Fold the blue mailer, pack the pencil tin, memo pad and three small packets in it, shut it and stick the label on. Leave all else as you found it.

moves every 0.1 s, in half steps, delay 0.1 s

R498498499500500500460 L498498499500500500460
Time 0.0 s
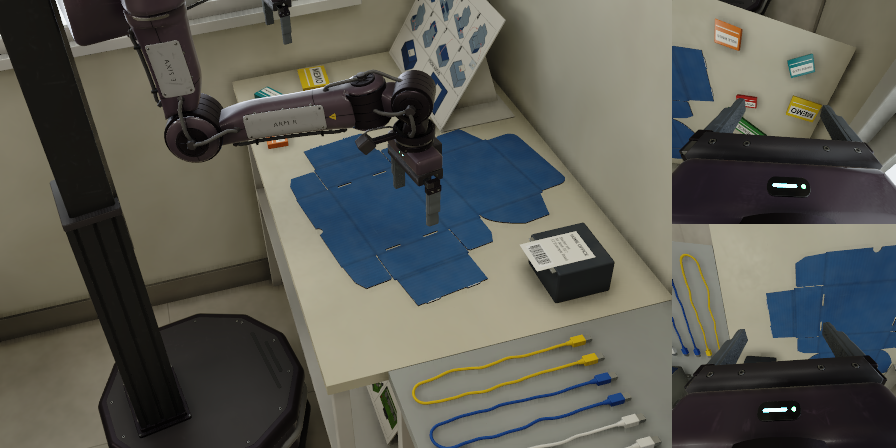C540 R518727527500600500459500591110e428681528 L449727700500600500460500591110e381681641

R487506525500500500460 L503508472500498500460
R472518565500498500460 L514522432500498500460
R462526588500496500500 L517532405500496500500
R459526594500496500460 L519532397
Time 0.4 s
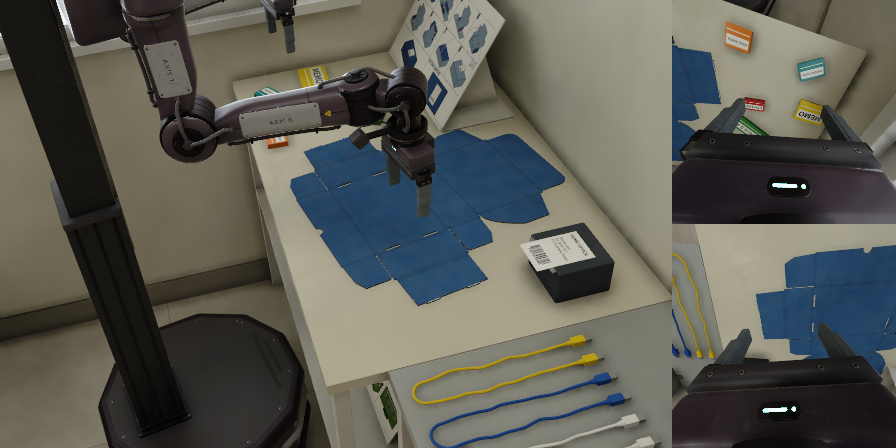C540 R514730536500600500458500591090e425681529 L451731691499600500458500591110e379681639

R461526595501498498460 L521532398501496498500
R461528595501498498460 L523534399499496497500
R461528595502496501460 L520534399498496499500
R461526595502496501460 L520532399500496500460
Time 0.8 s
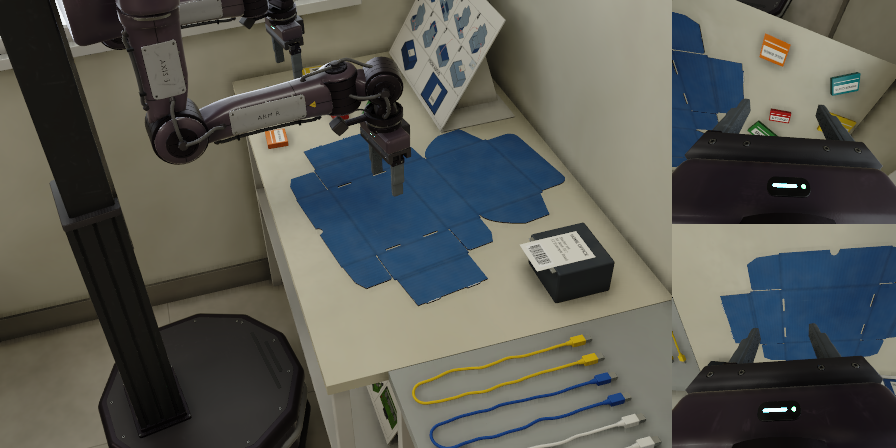C540 R506736557500600499456501590069e420681528 L456738668500600500455500590089e373681634

R460526596500496500460 L518528412500496500460
R461526595501496498460 L513522434498498499460
R465522581503498499466 L507512461498498499460
R473516563502498501500 L501504485500500500462
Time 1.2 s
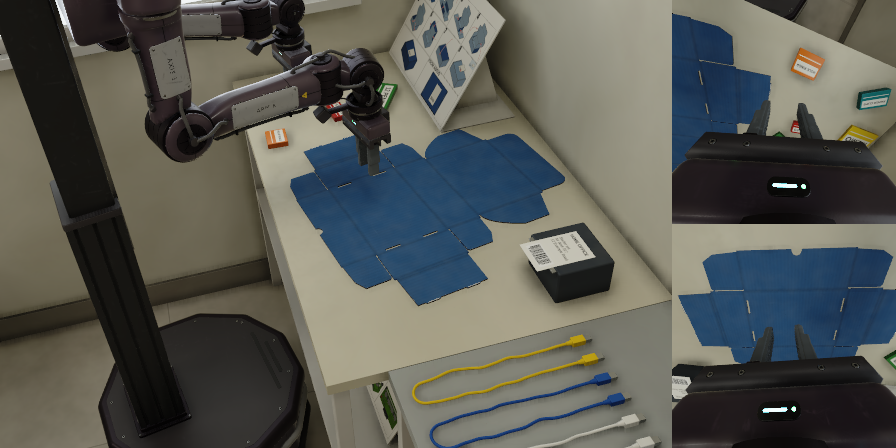C540 R498742578500600500454500589030e421681529 L459744651500600500453500588031e373681632

R485508537
R492502514 L498498499
hold
hold
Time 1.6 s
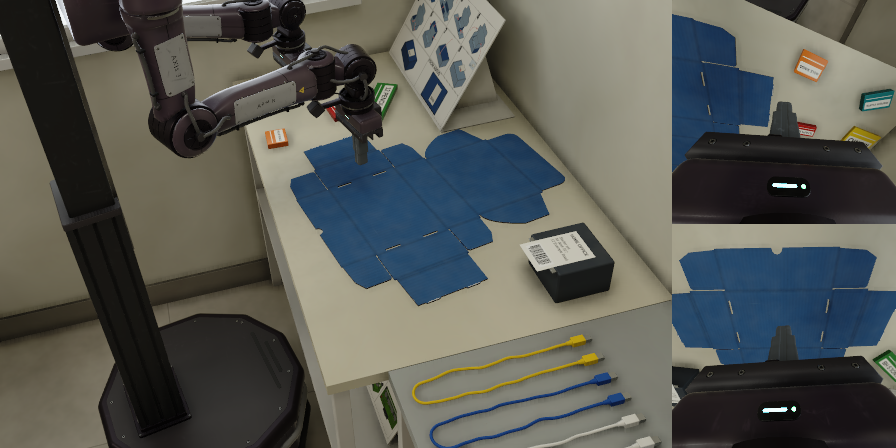C540 R495744584500600500453500588000e422681532 L460744651500600500453500588000e373681632

hold
hold
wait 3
L496498500
hold
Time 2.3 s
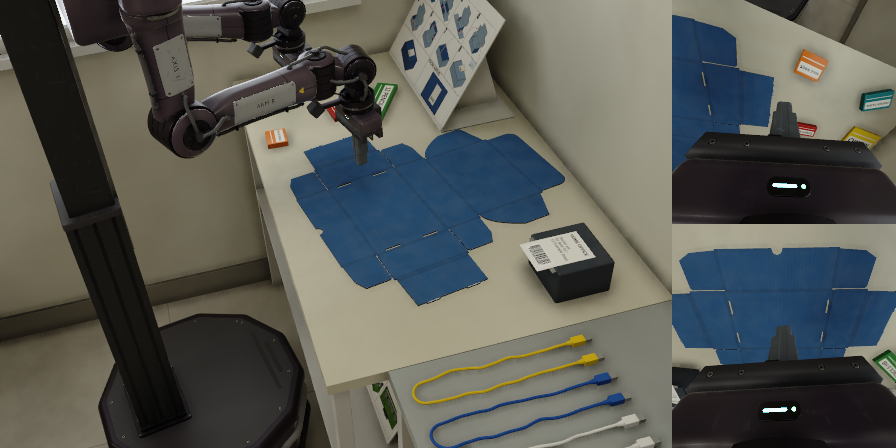C540 R495744584500600500453500588000e422681532 L460744651500600500453500588000e373681632

R496498500
hold
hold
B500499500
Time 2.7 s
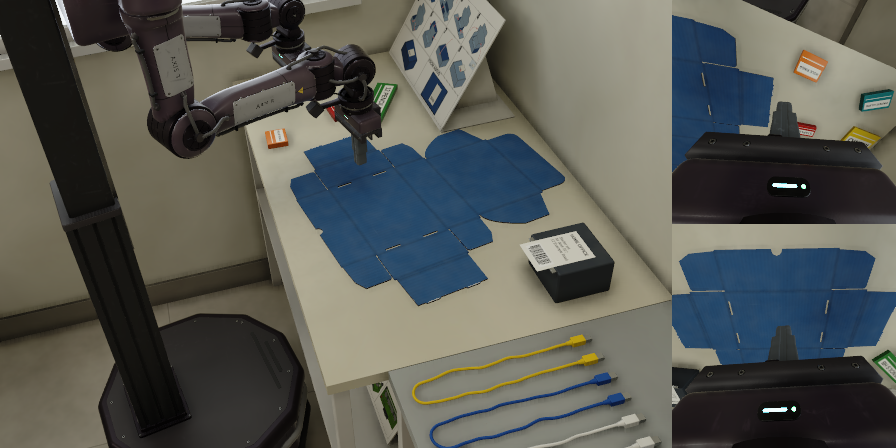C540 R494744584500600500453500588000e422681532 L459744651500600500453500588000e372681632

B500491497
B500478492
R502500492 B499464488
L505496487 B499454486
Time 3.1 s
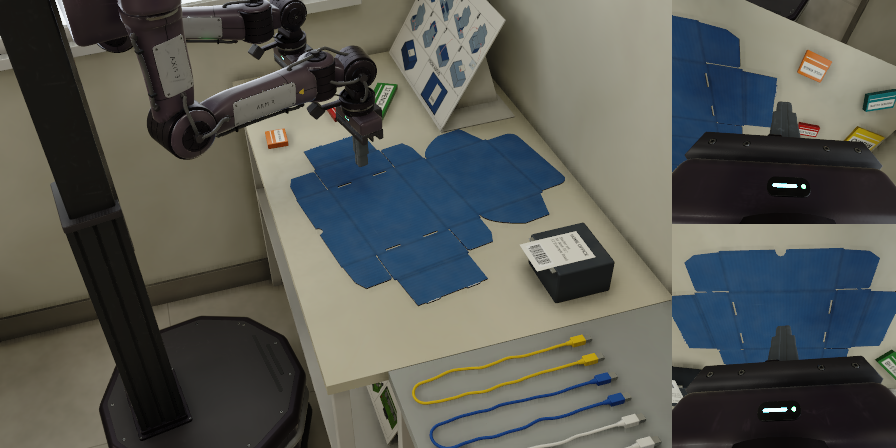C540 R496744581500600499454501589000e423681527 L461745647500600500454500589000e375681628

B499450484
B499452484
B499459486
B500470491
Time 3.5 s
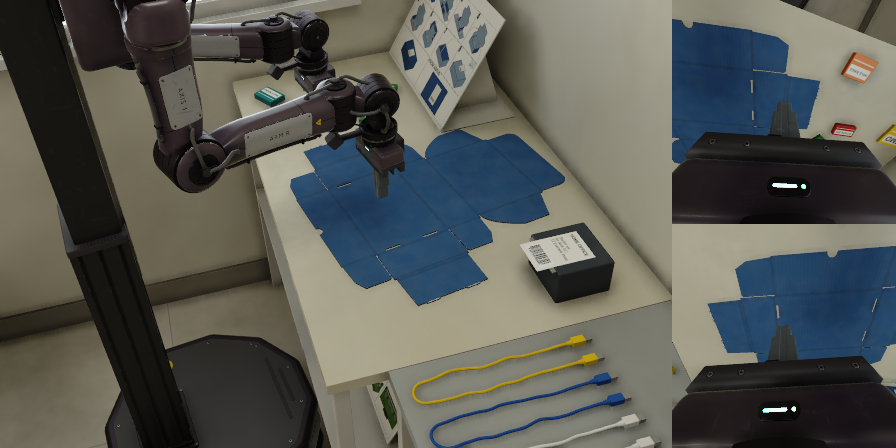C540 R505744553500600501458499591000e429681506 L474744622499600501459499591000e385681610

B500485495
hold
hold
L496500503498500499500
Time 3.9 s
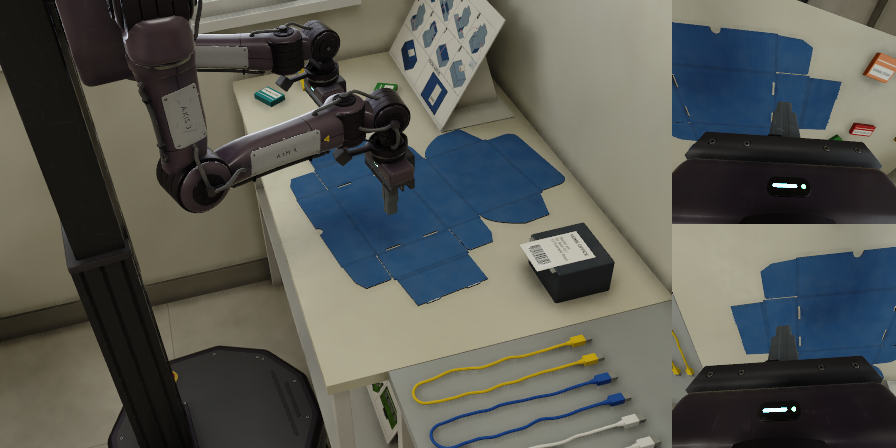C540 R508744544500600500460499592000e431681498 L478744613500600501460499592000e389681601

hold
hold
hold
hold
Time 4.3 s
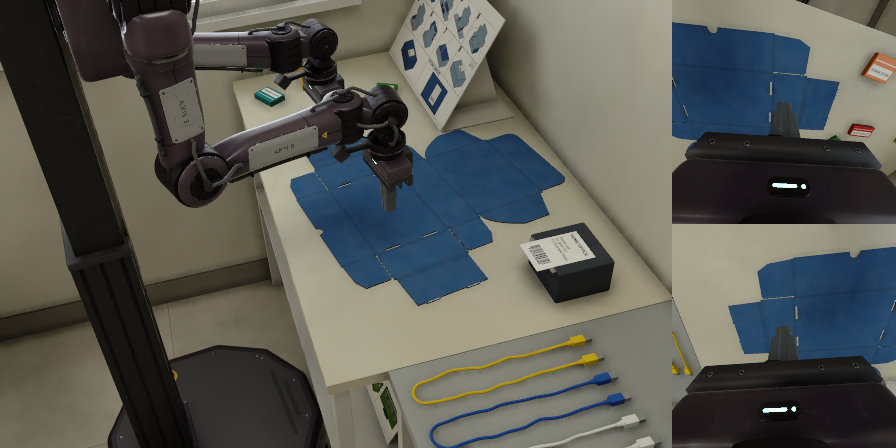C540 R507744545500600500460500592000e431681498 L477744614500600500460500592000e389681602

hold
hold
R497500501 L497500501
R498508499e504510502 L498508499e503510499
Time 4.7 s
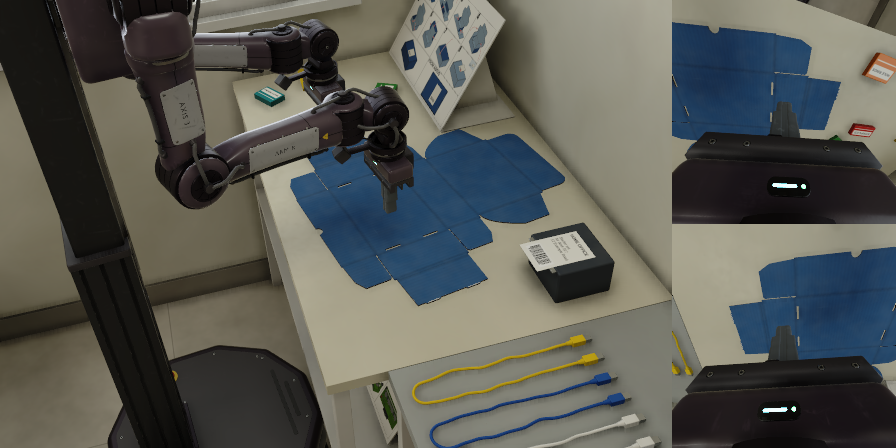C540 R507744545500600500460500592000e431681498 L477744614500600500460500592000e389681601

R499524497e504526502 L499524497e503526499
R498540499e503538504 L498540499e504538497
R498550499e502542505 L498550499e505542496
R497550501e503542504 L498550499e505542496
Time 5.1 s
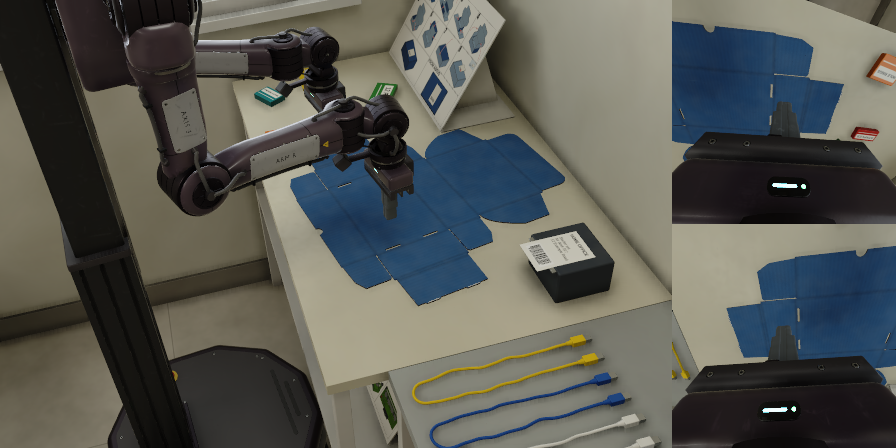C540 R507750545500600500460500592000e431686498 L477750614500600500460500592000e389686601

R498540499e502542501 L498540499e503542499
R498538499e502540501 L498538499e502542501
R498538499e502540501 L498538499e502540501
R498536499e504540502 L498536499e504540502
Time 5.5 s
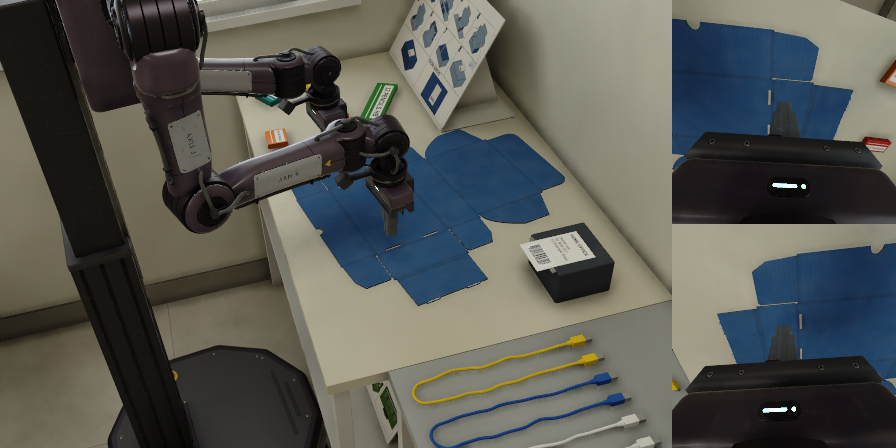C540 R507760545500600500460500592000e431695499 L477760614500600500460500592000e389695601

R500526500e503540499 L500526500e503540504
R499512502e503526499 L500512500e502526505
R498502499
hold
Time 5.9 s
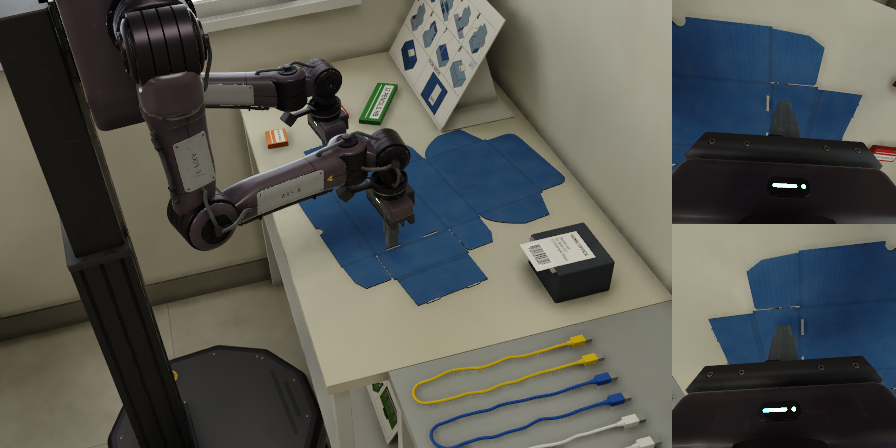C540 R507766545500600500460500592000e431703498 L477766614500600500460500592000e389703601

hold
R498500499
R500502500 L498502499
R507512504 L507512504
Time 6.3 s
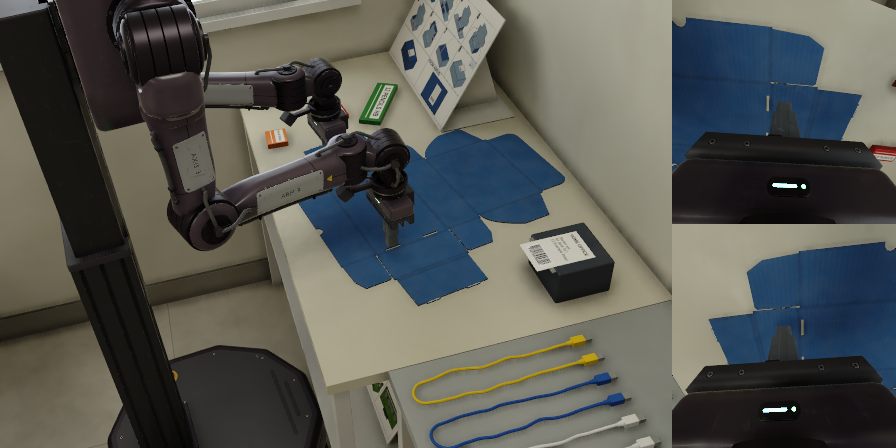C540 R507766545500600500460500592000e431703498 L477766614500600500460500592000e389703601

R516524509 L518526509
R518530509 L519530510
R516528509 L514526508
R507526504 L505526503
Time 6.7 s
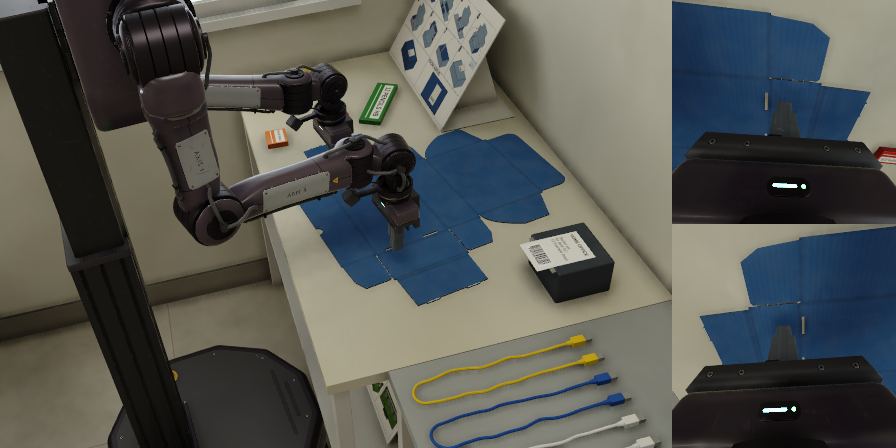C540 R510771546500600500460500592000e434703501 L480771615500600500460500592000e393703600

R501526503 L502526501
R498524499 L500524500
R498520499 L498520499
R500512500 L498514499
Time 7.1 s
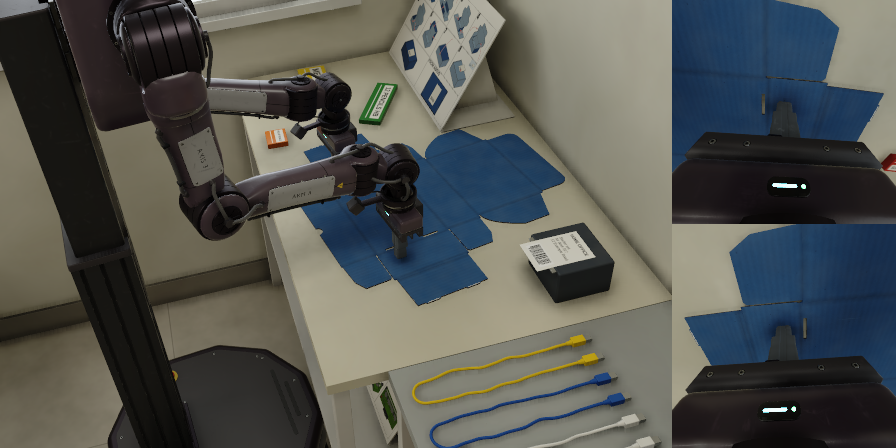C540 R511776547500600500460500592000e435702504 L481776616500600500460500592000e396703598

R498512499
R493512496 L496514498
R484512491499504502500 L495512497499504502500
R472512485499506502500 L492512494500506500500
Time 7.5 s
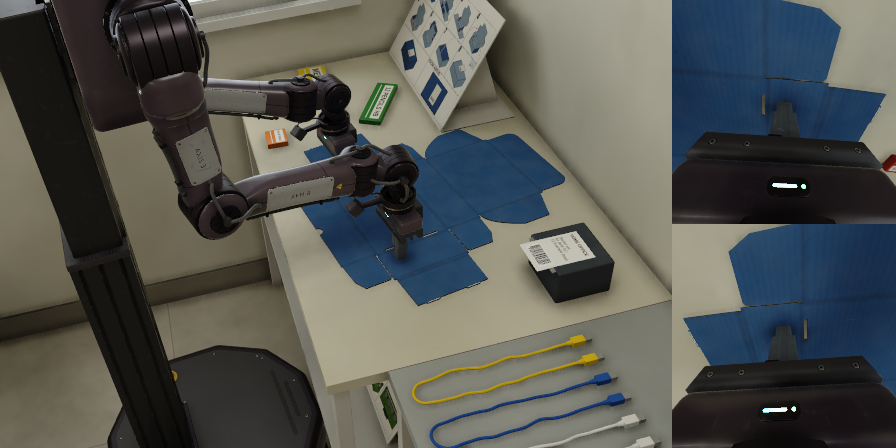C540 R511777547501600500460500592000e435702504 L481777616500600500460500592000e396703598

R459512480499508502500 L487512491500508500500
R457512479499508502500 L485514490500508500500
R467514482499506502500 L485514490499506502500
R477512488
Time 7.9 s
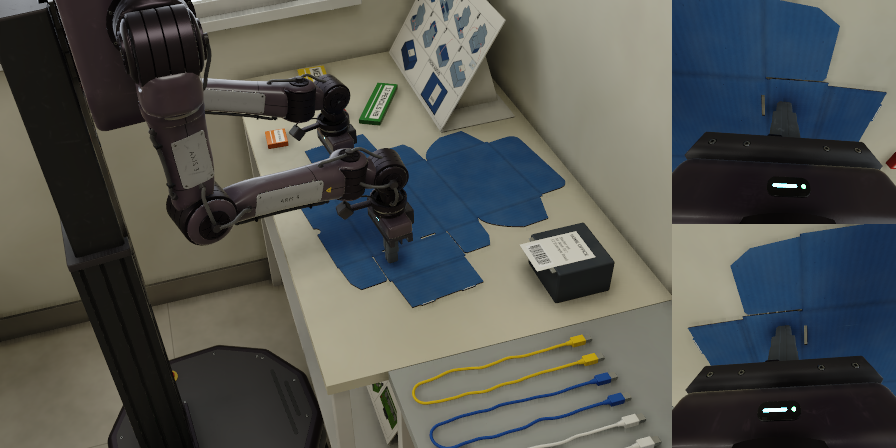C540 R507776545501600501465500594000e429703501 L481777615501600500465500594000e395703598

L489512494
R489498494 L489498494
R489482492 L486482497
R483476468 L464476512
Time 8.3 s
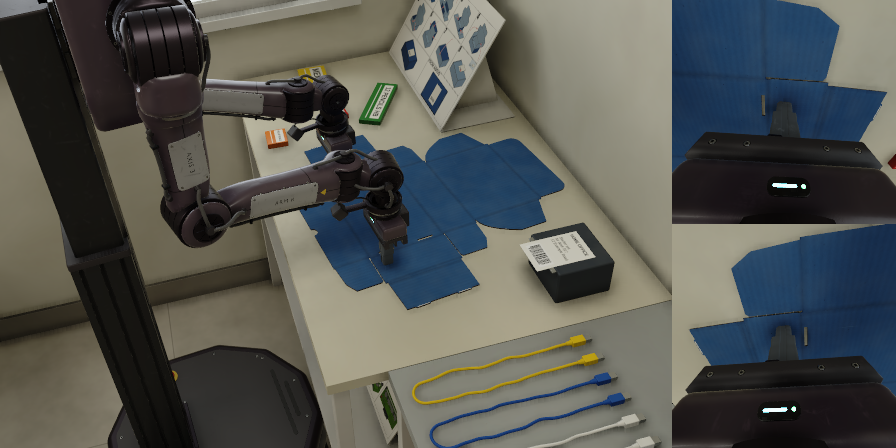C540 R504777543500600500466500594000e428703500 L480776614500600500466500594000e394703598

R471482439 L435484529
R462490423 L418492533
R463494426 L420494534
R471496439 L436496531
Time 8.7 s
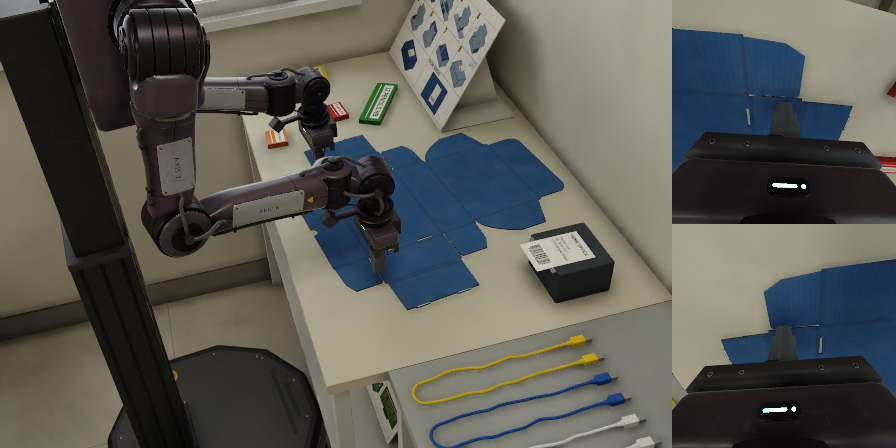C540 R499773532500600500466500594000e419702494 L468773619500600500466501594000e383702597

R481498456 L454496523
R490500476 L475498512
R498500492
L498500499502500501500
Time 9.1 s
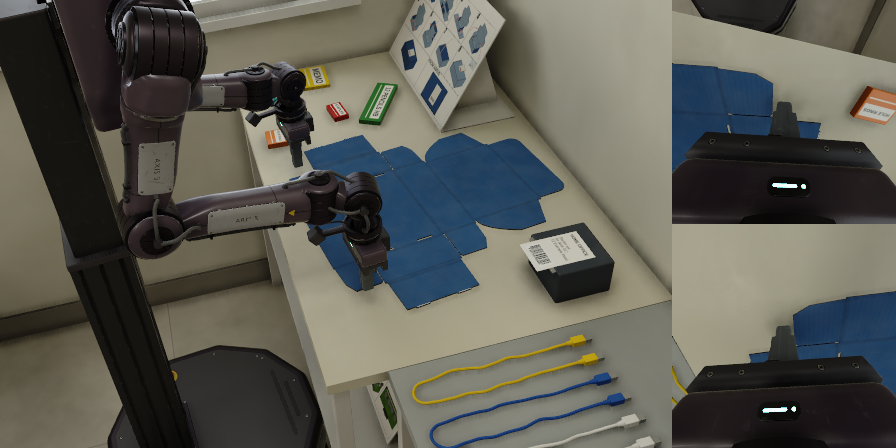C540 R494772522500600500466500594000e411700492 L458772624500600499466501594000e375700594

hold
hold
hold
hold
